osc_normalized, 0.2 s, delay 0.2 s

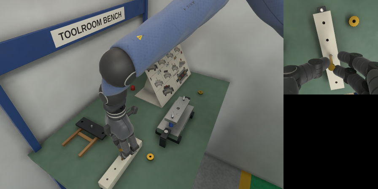R 713 37 107, -1 0 -100, -99 11 1, 9, tips 0 -13 175, 15 22 178, -15 15 177. Base. Camera 419 265 655, 50 -59 -63, -77 -64 -1

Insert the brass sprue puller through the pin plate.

[0.008, -0.110, 0.161, 0.000, 0.000, 0.000, 1.00, 0.000, 0.000, 0.000, 0.000, 0.000, 0.000, 0.000, 0.000, 0.000, 0.000, 0.000, 0.000]
